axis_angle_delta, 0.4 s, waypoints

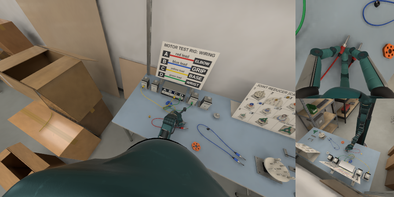R 461 -140 14, 16 -54 -83, -97 -26 -1, 5, tips 0 -21 151, 6 4 153, -3 2 150. Base. Camera 99 22 752, 57 17 -81, 29 -96 0

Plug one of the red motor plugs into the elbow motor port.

position: 0.0 0.2 3.3; rotation: 0.35 0.92 -0.16 0.7; gripper: 2.5; thumb: 0.0 2.1 -1.1; index: -3.3 -1.9 -2.9; middle: 2.9 -1.6 -2.5
base: 0.0 0.0 0.0
